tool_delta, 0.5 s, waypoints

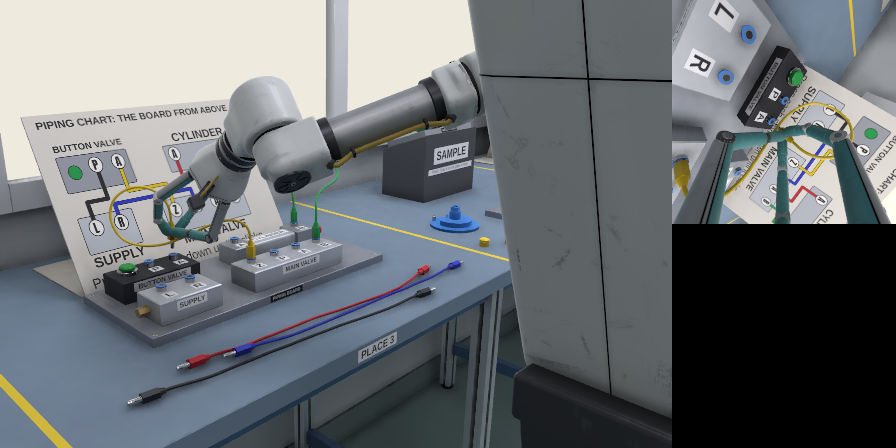R -249 290 918, -56 67 48, -51 -74 44, 0, tips 0 -2 195, 9 2 198, -9 2 198. Base. Camera 1187, 0 29 96, 100 -1 0

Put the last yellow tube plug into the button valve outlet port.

R500481515500500500522t500512495i473488487m527488487 B500500500
